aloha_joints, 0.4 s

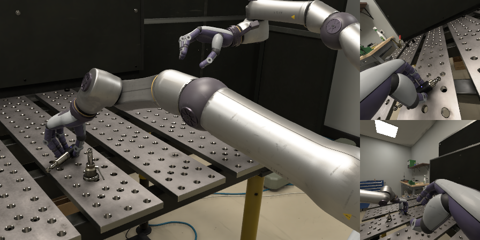R joints 7 51 38 56 70 -47, 679 -158 257, -3 77 -64, 78 42 47, 48, tips 17 20 137, 25 84 138, 6 83 138, -15 84 134. L joints -7 73 39 -47 35 52, 818 189 29, 11 -11 -99, -95 -31 -7, 18, tips 17 -34 137, 24 -69 138, 5 -68 137, -13 -66 134. Camera 20 733 476, 58 -74 -35, -78 -63 4
[-0.120, 1.274, 0.686, -0.826, 0.614, 0.901, 0.17, 0.017, -0.034, 0.137, 0.024, -0.069, 0.138, 0.005, -0.068, 0.137, -0.013, -0.066, 0.134, 0.126, 0.885, 0.655, 0.981, 1.229, -0.825, 0.45, 0.017, 0.020, 0.137, 0.025, 0.084, 0.138, 0.006, 0.083, 0.138, -0.015, 0.084, 0.134]

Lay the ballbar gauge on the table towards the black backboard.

[-0.114, 1.279, 0.704, -0.849, 0.594, 0.925, 0.03, 0.019, -0.061, 0.126, 0.023, -0.053, 0.132, 0.005, -0.062, 0.135, -0.013, -0.062, 0.132, 0.126, 0.885, 0.655, 0.981, 1.229, -0.825, 0.45, 0.017, 0.020, 0.137, 0.026, 0.084, 0.138, 0.005, 0.083, 0.138, -0.015, 0.085, 0.133]
